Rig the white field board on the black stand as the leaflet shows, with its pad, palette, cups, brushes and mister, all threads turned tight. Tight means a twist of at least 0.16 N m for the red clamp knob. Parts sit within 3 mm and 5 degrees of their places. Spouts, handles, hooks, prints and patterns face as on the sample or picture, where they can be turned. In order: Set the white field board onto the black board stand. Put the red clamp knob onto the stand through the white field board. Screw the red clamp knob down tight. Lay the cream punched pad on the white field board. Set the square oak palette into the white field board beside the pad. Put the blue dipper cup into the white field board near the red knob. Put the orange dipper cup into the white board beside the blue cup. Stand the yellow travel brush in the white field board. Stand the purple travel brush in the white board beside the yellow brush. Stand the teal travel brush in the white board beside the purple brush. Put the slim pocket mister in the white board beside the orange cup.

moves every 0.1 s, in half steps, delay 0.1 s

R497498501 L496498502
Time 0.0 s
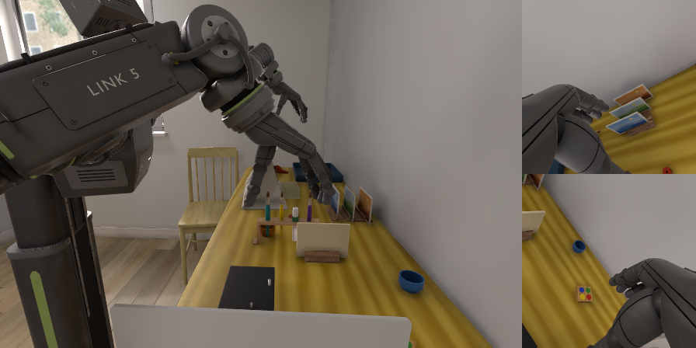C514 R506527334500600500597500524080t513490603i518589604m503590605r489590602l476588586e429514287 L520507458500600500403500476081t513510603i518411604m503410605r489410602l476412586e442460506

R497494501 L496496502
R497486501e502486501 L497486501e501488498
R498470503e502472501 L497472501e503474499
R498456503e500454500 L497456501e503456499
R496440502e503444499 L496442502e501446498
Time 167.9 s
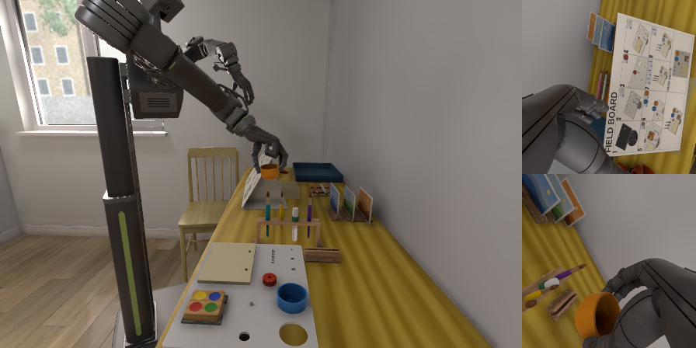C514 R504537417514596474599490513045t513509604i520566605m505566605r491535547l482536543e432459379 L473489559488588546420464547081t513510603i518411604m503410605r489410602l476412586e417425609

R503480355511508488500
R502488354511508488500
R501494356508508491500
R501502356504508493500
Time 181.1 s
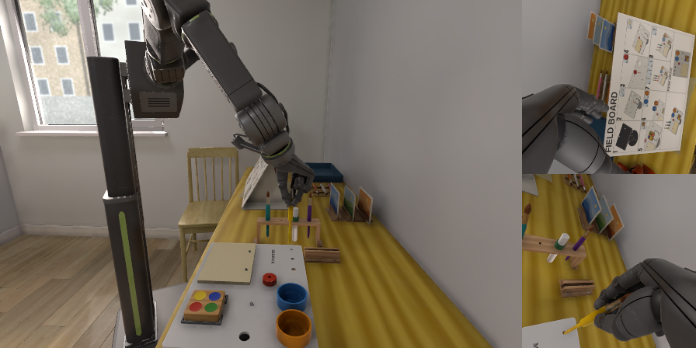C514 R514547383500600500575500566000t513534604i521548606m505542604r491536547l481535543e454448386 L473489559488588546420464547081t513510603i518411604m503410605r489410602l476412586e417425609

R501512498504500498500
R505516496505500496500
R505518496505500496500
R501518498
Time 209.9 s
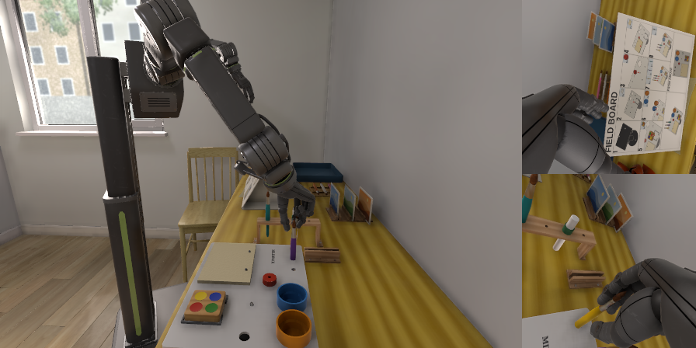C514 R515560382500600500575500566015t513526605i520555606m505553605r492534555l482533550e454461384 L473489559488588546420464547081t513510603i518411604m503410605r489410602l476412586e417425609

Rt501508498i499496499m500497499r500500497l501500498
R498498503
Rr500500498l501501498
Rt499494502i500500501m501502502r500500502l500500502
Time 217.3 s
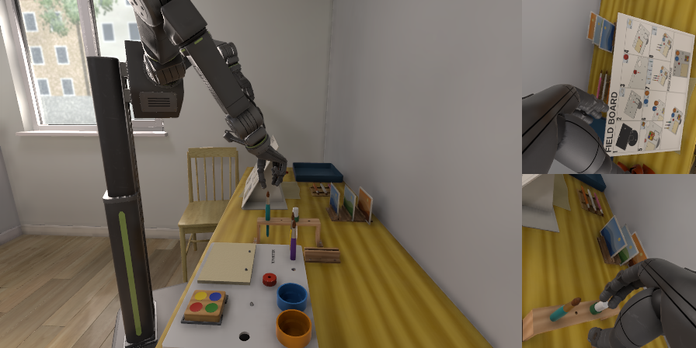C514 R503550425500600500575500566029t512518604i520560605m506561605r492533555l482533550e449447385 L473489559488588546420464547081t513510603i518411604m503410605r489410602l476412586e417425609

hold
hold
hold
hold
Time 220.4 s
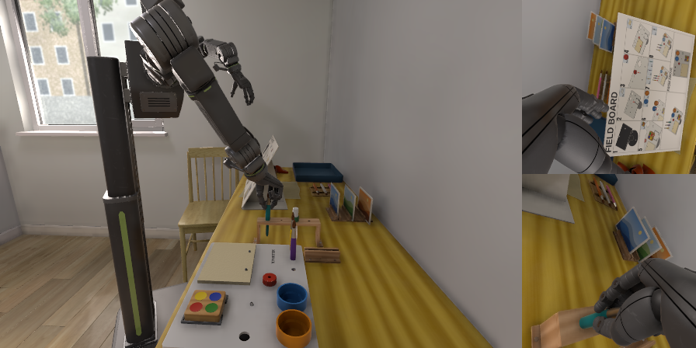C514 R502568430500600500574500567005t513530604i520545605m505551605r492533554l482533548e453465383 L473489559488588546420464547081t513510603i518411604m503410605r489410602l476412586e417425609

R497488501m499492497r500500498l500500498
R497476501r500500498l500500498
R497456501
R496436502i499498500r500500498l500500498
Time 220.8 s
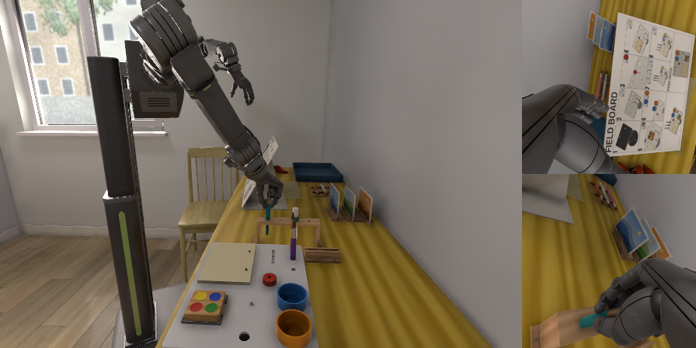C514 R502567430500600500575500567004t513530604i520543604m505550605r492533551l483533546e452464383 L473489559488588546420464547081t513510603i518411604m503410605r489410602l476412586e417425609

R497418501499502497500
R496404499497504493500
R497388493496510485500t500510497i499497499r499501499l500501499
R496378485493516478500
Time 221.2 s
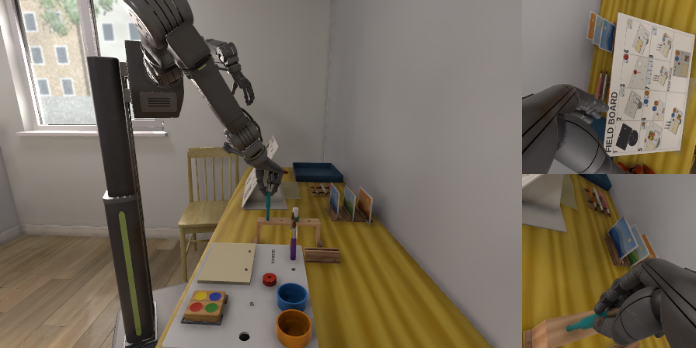C514 R502555429501600499575499566004t513530604i519544605m504550605r492533549l482533544e450454383 L473489559488588546420464547081t513510603i518411604m503410605r489410602l476412586e417425609

R497370472488524471500e403420505
R499370458486528467500r500501499l500501499e395428509
R501374441486530464500
R505384424484530463500
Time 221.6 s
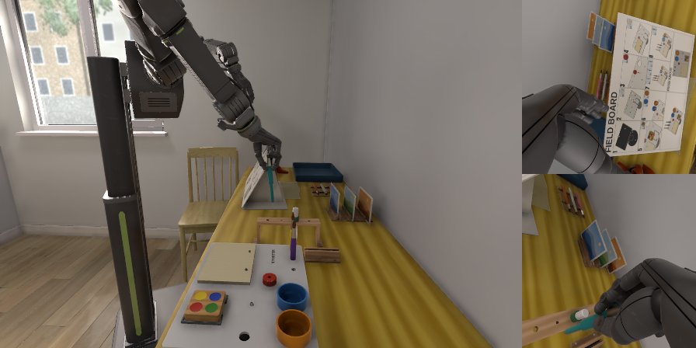C514 R503536425515599492581492558003t513531604i519544605m504550605r491534548l482534543e436440384 L473489559488588546420464547081t513510603i518411604m503410605r489410602l476412586e417425609

R509402405485530461500
R512420390486530464500
R515444377491532470500t499510497i500497499m500492496r500501499l500501500
R519466368496532481500
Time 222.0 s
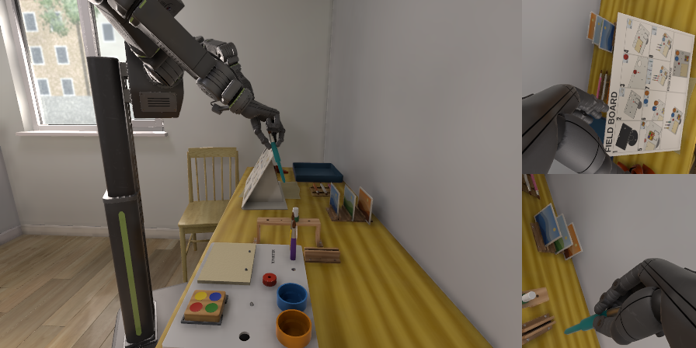C514 R505519411532593481587479545003t513531604i519544605m504550605r492535548l482534543e418436385 L473489559488588546420464547081t513510603i518411604m503410605r489410602l476412586e417425609

R519492364505532496500
R522514363515530510500
R523540369522530522500
R524562379525530527500
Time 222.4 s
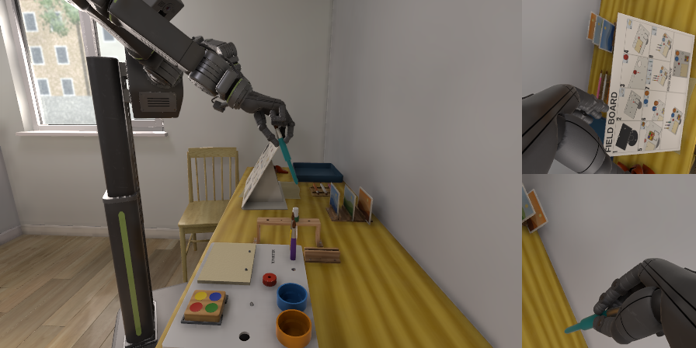C514 R508516390533591476592474529003t513531604i520543605m504550605r492536547l482535543e413438385 L473489559488588546420464547081t513510603i518411604m503410605r489410602l476412586e417425609

R521584394527530528500
R517602410527530528500
R512616428527530528500
R509618448525528527500t498510497i499499500m500491496r500501500
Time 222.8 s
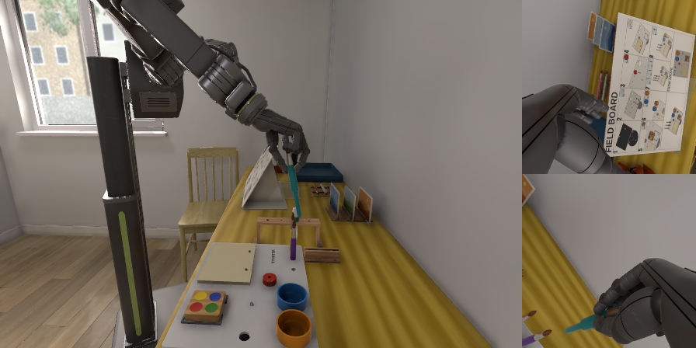C514 R512528372516598487598485511003t513531604i520543605m504550605r492536547l482535543e427439383 L474489559488588546420464547081t513510603i518411604m503410605r489410602l476412586e417425609

R503602466520524521500
R502578479514518514500
R499548490509512508500
R497522498504506505500
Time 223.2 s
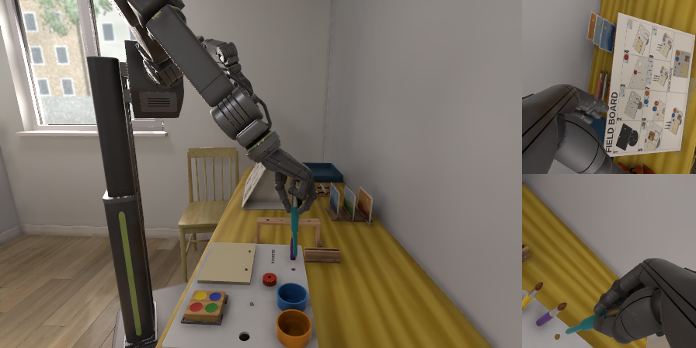C514 R513545365503600498600497497003t512531604i519543605m504550605r492536547l482535543e441447382 L474489559488588546420464547081t513510603i518411604m503410605r489410602l476412586e417425609

hold
hold
hold
hold
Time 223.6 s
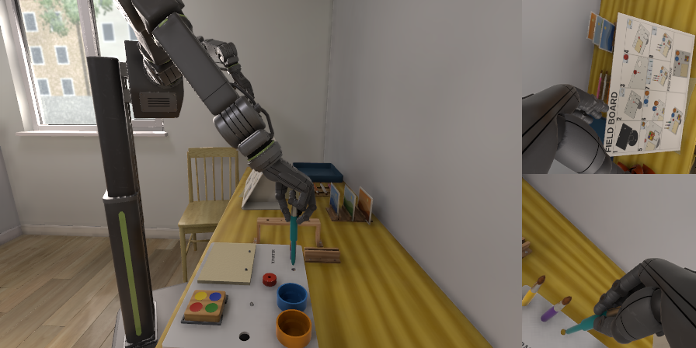C514 R513548364500600500600500494003t512531604i519543605m504550605r492536547l482535543e443449382 L473489559488588546420464547081t513510603i518411604m503410605r489410602l476412586e417425609

R501504503499500502500
R504510505
R504514505498500503500
R504516505
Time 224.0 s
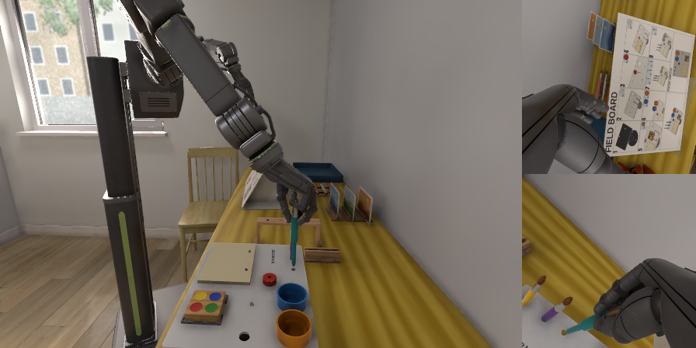C514 R514549365500600499600500494003t512531604i519543605m504550605r492536547l482535543e444449382 L473489559488588546420464547081t513510603i518411604m503410605r489410602l476412586e417425609

R501518503
R501520503
R499520502
R497516501
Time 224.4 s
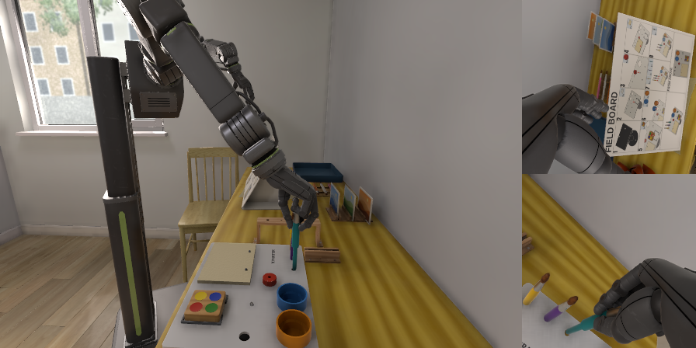C514 R514552365498600499600501494003t512531604i519543605m504550605r492536547l482535543e446451382 L473489559488588546420464547081t513510603i518411604m503410605r489410602l476412586e417425609

R497510501
hold
hold
hold
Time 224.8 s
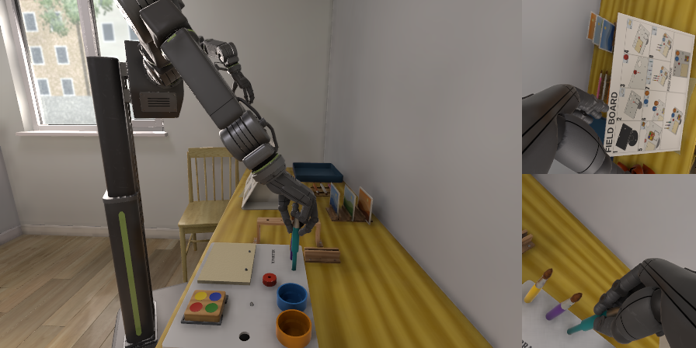C514 R514554365499600499600501494003t512531604i519543605m504550605r492536547l482535543e446454382 L473489559488588546420464547081t513510603i518411604m503410605r489410602l476412586e417425609

hold
R496508502
R497520501t498510496i500500499m500490495
R497536501
R497548501
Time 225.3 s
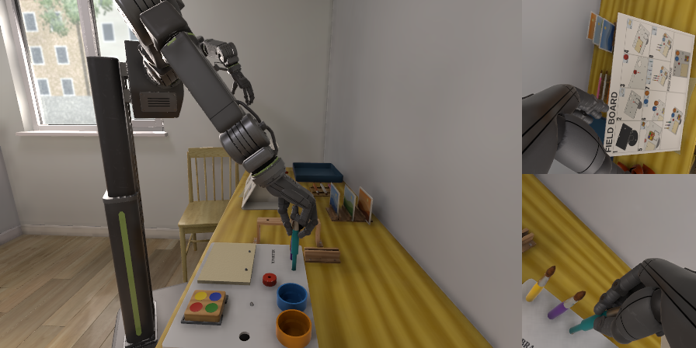C514 R514556365499600499600501494003t512531604i519543605m504550605r492536547l482535543e446455382 L473489559488588546420464547081t513510603i518411604m503410605r489410602l476412586e417425609

R497548501
R499542502t499508497m500493496
R498528503t500503499m500498499
R498518503t500499500i500501500m500501500
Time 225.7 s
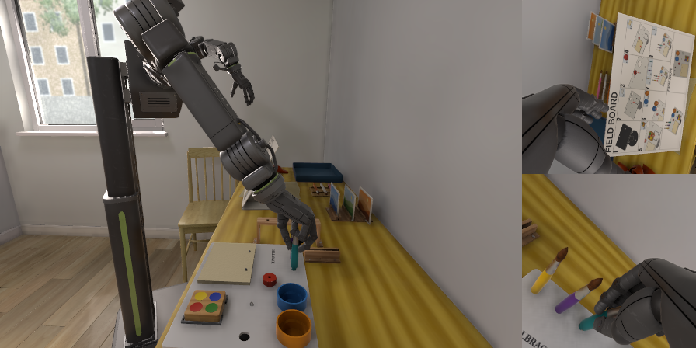C514 R514564365499600499600501494004t512530604i519543604m504550605r492536547l482535543e447462381 L473489559488588546420464547081t513510603i518411604m503410605r489410602l476412586e417425609

R496510502i500502500m500501500
R497508501t500498500i500502500m500501500
Rt500498500i500503500m500502500
Rt500494500i500508501m500505500r500499501l500499501
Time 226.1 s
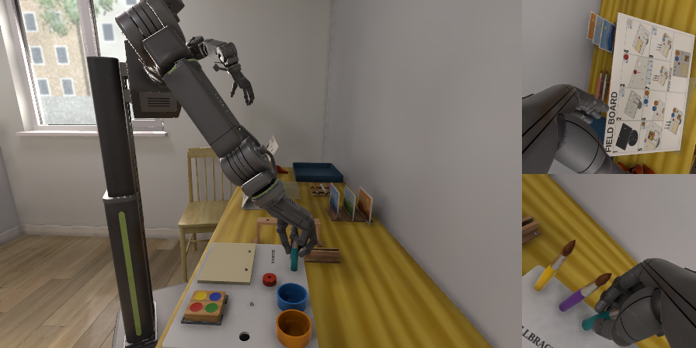C514 R514566365499600499600501494008t512528604i519545604m504552606r492536547l482535543e447464381 L473489559488588546420464547081t513510603i518411604m503410605r489410602l476412586e417425609

R497500501t500492500i500511501m500507500r500500503l500500502
Rt500494500i500509501m501504500r500499504l500499503
Rt501497500i500506500l501498505
Rr500497504
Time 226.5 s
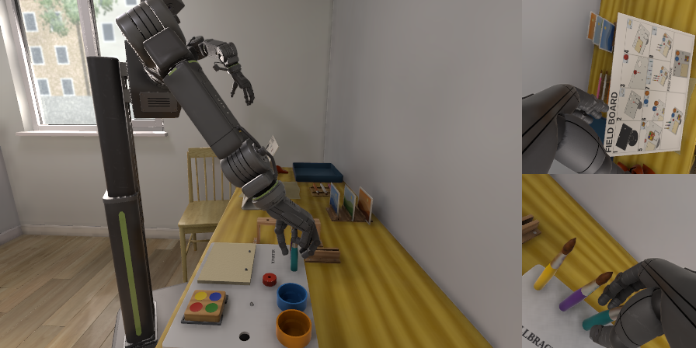C514 R514566365499600499600501494024t512521604i519556605m505558606r492535550l481534545e447465381 L473489559488588546420464547081t513510603i518411604m503410605r489410602l476412586e417425609

Rr500499504l500500502
Rr500499503l500500502
hold
R497490501r500500501
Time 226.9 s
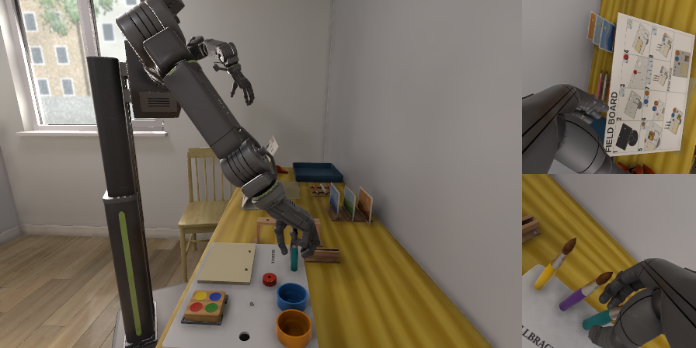C514 R514566365499600499600501494025t513520604i519558605m505558606r492534555l482533549e447465381 L473489559488588546420464547081t513510603i518411604m503410605r489410602l476412586e417425609

R497476501
R497456501
R496436502
R498424511
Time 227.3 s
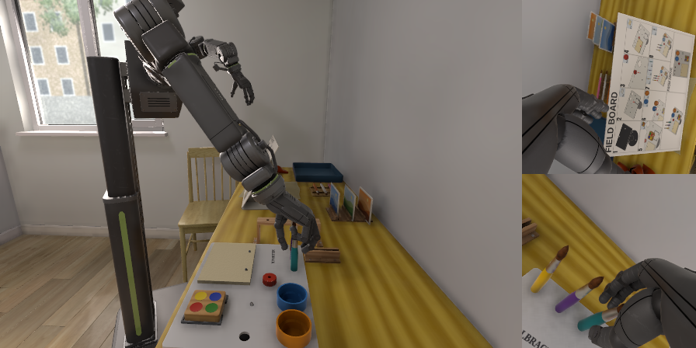C514 R514562365498600499600501494025t513520604i519558605m505558606r492534555l482533550e447462381 L473489559488588546420464547081t513510603i518411604m503410605r489410602l476412586e417425609

R502418523500502500500t500497500i500503500m500503499
R505424549500504500500t500496500i500504500
R508436578500508500500m500503500
R512454604501510498500
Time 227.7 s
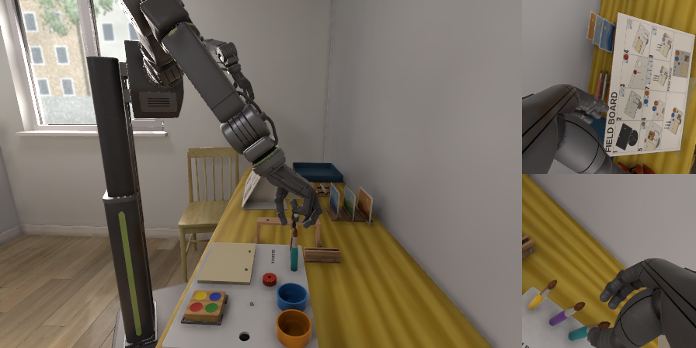C514 R515550369498600498600501492031t513518604i520561605m505561605r492534555l482533550e446451383 L473489559488588546420464547081t513510603i518411604m503410605r489410602l476412586e417425609

R513468624501512498500e515460517
R515484635501514498500
R514496640501514498500
R514510640503516499500
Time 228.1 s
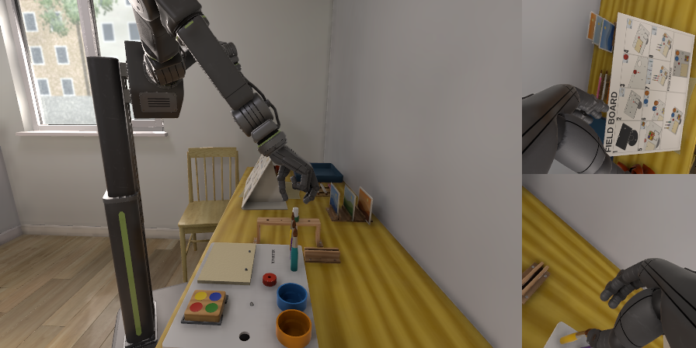C514 R517546388499600498599501485033t513517604i520562605m505562605r492534555l482533550e448443385 L473489559488588546420464547081t513510603i518411604m503410605r489410602l476412586e417425609

R514522637503514499500
R513536634501516498500
R512546629501514498500
R512556619501514498500
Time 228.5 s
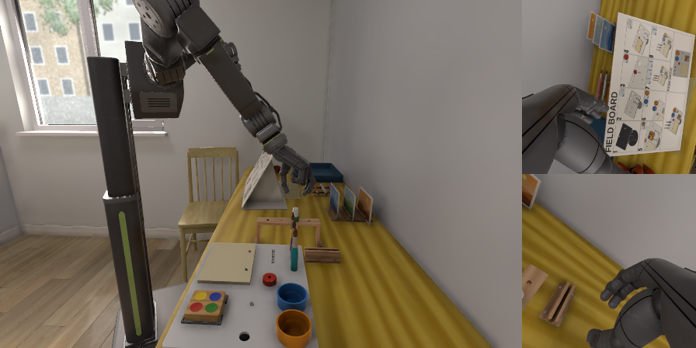C514 R520550410499600499597500477033t513517604i520562605m505562605r492534555l482533550e453450385 L473489559488588546420464547081t513510603i518411604m503410605r489410602l476412586e417425609

R511562606501514498500
R508556585501512498500
R505544561
R503526536
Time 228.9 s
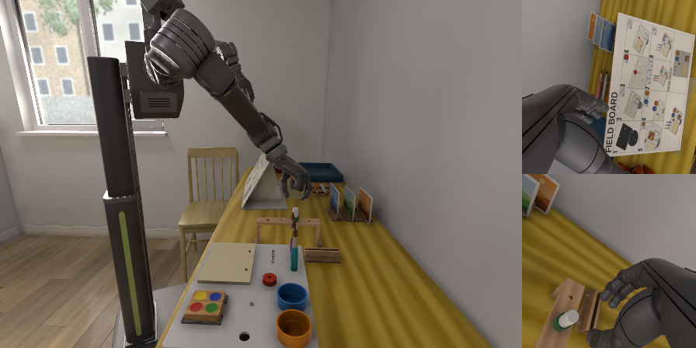C514 R522559426500600500595500470033t513517604i520562605m505562605r492534555l482533550e460469386 L474489559488588546420464547081t513510603i518411604m503410605r489410602l476412586e417425609

hold
hold
R496500502
hold
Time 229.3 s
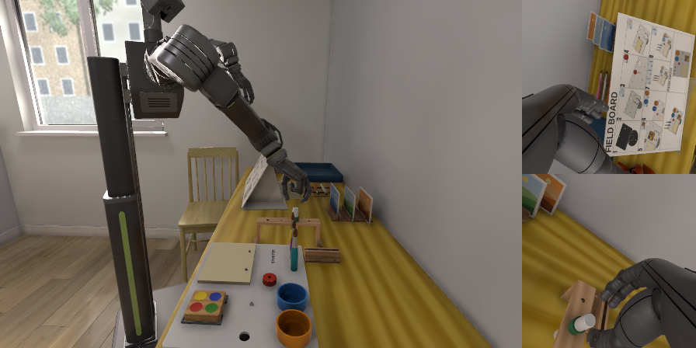C514 R522562429500600500595500469033t513517604i520562605m505562605r492534555l482533550e461475387 L473489559488588546420464547081t513510603i518411604m503410605r489410602l476412586e417425609

hold
R497508501
R497520501t500503500i500498500m500497500
R498538499501502498500t500505500i500495500m500495500
R498550499m500495500
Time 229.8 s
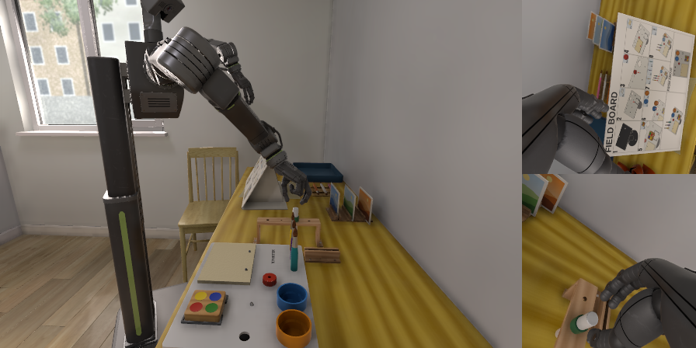C514 R522564429500600500595500469030t513518604i520561605m505560605r492534555l482533550e462476387 L473489559488588546420464547081t513510603i518411604m503410605r489410602l476412586e417425609

R498548499t500504500i500495500m500495500
R497538501t500503500i500495500m500495500
R497524501t500503500i500495500m500495500
Rt500504500i500495500m500495500
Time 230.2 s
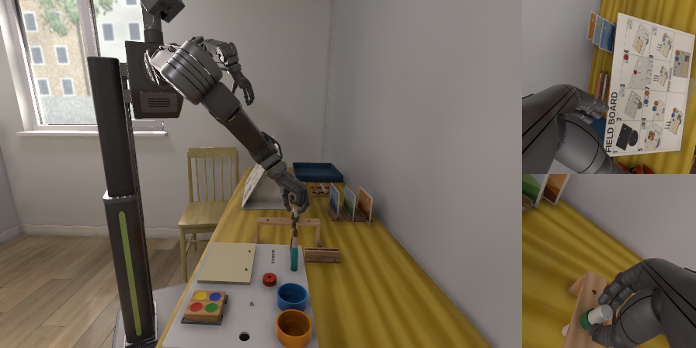C514 R523571429500600500595500468018t513523604i520554605m505554605r492534555l482533550e462481389 L474489559488588546420464547081t513510603i518411604m503410605r489410602l476412586e417425609

Ri500495500m500495500
Rt500504500i500495500m500495500
Rt500501499i500499499m500499499
Rt500506498i500498499m500498498r500500499l500500499
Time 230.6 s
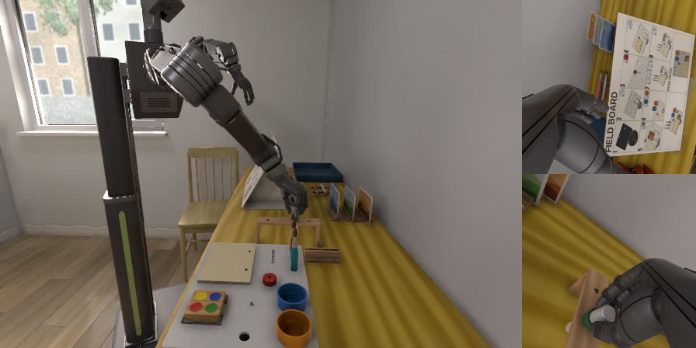C514 R523572429501600500595500468012t513525605i520550606m505549606r492534555l482533550e462482389 L473489559488588546420464547081t513510603i518411604m503410605r489410602l476412586e417425609

Rt501511496i499496498m500496497r500500497l500500498
Rt501512497i499495498l501500498
Rm499495498r500500498l501501498
Rt501510497i499494498r500500498l501501498
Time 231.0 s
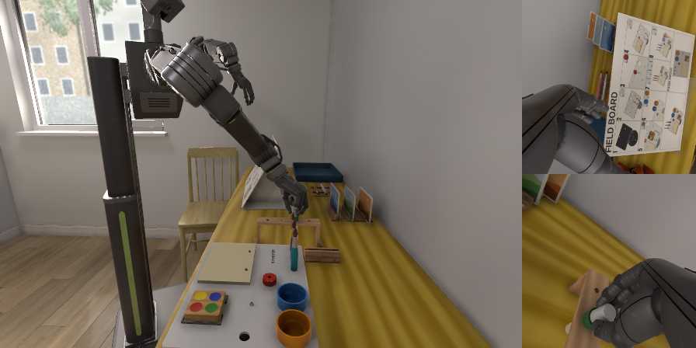C514 R523572429501600500595500468010t513527604i520550605m506549605r492534553l482533548e462482389 L473489559488588546420464547081t513510603i518411604m503410605r489410602l476412586e417425609

R496496502r500500498l500500498
R499488502r500500498l500500498
R499476502
R499456502r500500498l500500498
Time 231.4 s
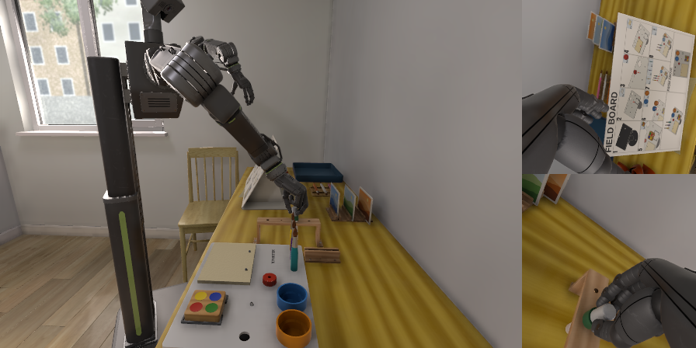C514 R523572429501600500595500468010t513527604i520551605m505549605r492534550l482534545e462482389 L473489559488588546420464547081t513510603i518411604m503410605r489410602l476412586e417425609

R496438502
R496424499
R493416496501502503500t500509497r500501499l500501499
R492414480504506505500
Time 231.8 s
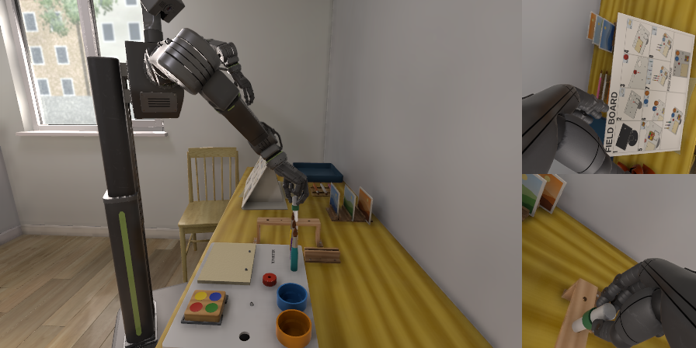C514 R522562429501600500595499468010t513527604i520551605m505549605r492534549l482534544e462476387 L473489559488588546420464547081t513510603i518411604m503410605r489410602l476412586e417425609

R487416462509512508500
R480420436515520513500r499501499l500501499
R473428414521526519500
R468436397524530521500
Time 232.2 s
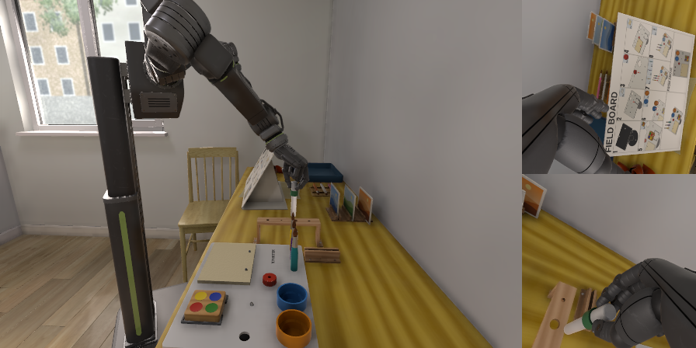C514 R520549422496600506592506461010t513527604i520550605m505549605r492535548l482535543e458462385 L474489559488588546420464547081t513510603i518411604m503410605r489410602l476412586e417425609

R467444388526532522500
R464454382528534523500e462408513
R464462377528536523500e467426514
R465470373526536522500e473454508
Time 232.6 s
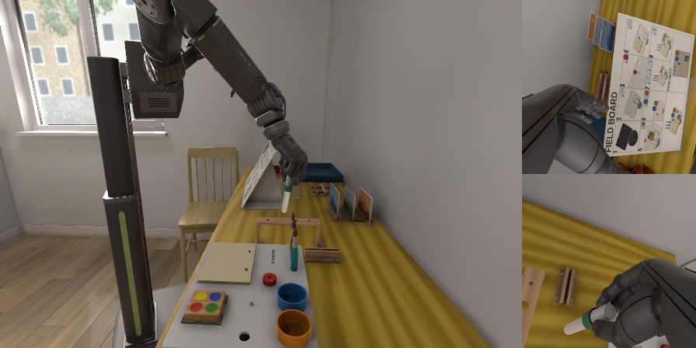C514 R515541405485596522582525448010t513527604i520550605m505549605r491535547l482535543e451444386 L473489559488588546420464547081t513510603i518411604m503410605r489410602l476412586e417425609

R465476370525536520500e469482499
R463482372520534516500
R460488374515534513500
R458492376502534508500
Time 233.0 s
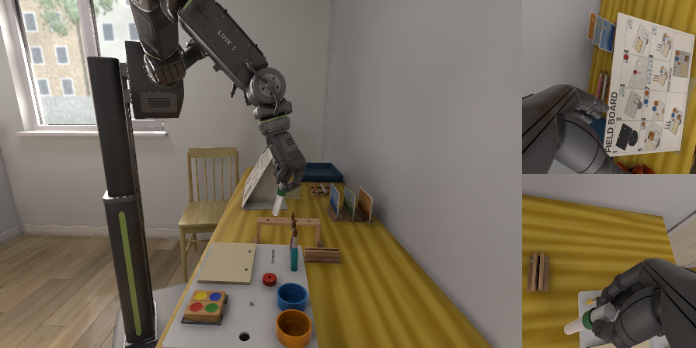C514 R509538384481591538567540438010t513527604i520550605m505549605r491535547l482535543e446439386 L473489559488588546420464547081t513510603i518411604m503410605r489410602l476412586e417425609

R457496377488534504500
R456500379477534499500
R456504379469534496500
R456510379466534494500
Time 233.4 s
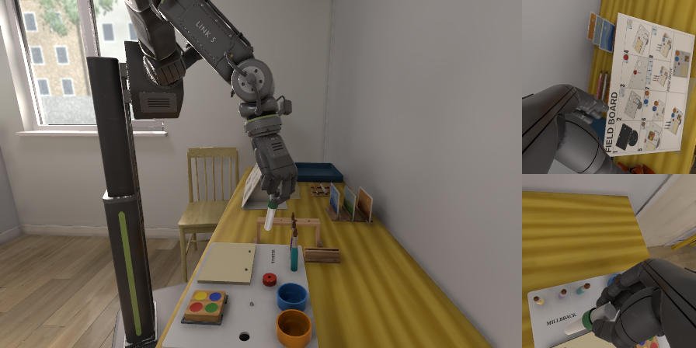C514 R503538364486592536553538424010t513527604i520550605m505549605r491535547l482535543e443439385 L473489559488588546420464547081t513510603i518411604m503410605r489410602l476412586e417425609

R455516381466534494500
R457526382464534493500
R459534386464534493500
R462542395466532494500
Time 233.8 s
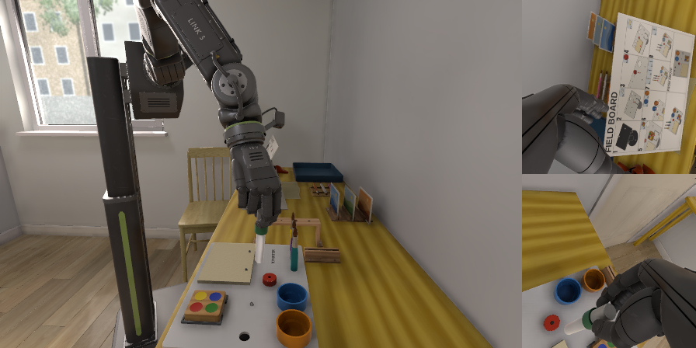C514 R497541344495598520538521410010t513527604i520550605m505549605r491535547l482535543e447439387 L473489559488588546420464547081t513510603i518411604m503410605r489410602l476412586e417425609

R465546404467530495500
R471540425473524497500
R478532444479518495500
R485518468488512497500
